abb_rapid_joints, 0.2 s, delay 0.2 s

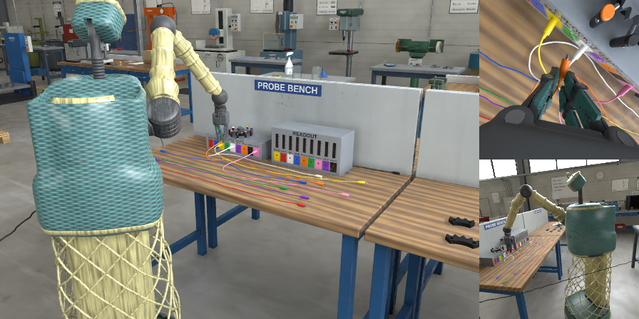R joints 131 -3 -33 106 48 -36 -39, 691 -483 119, 7 -3 -100, -37 -93 0, 13. Torso joints 701. Base. Camera -1618 -339 774, 94 -10 -32, -11 -99 -2
MoveAbsJ [131.0,-2.7,-32.7,106.4,47.6,-35.5,-39.1], vmax, fine, tool0;
g_MoveTo 12.6;
Set_torso [701.2];
Set_base [0.0,0.0,0.0];

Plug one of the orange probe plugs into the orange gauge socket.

MoveAbsJ [128.2,0.4,-37.5,107.3,52.0,-34.9,-31.7], vmax, fine, tool0;
g_MoveTo 0.0;
Set_base [0.1,0.0,0.0];
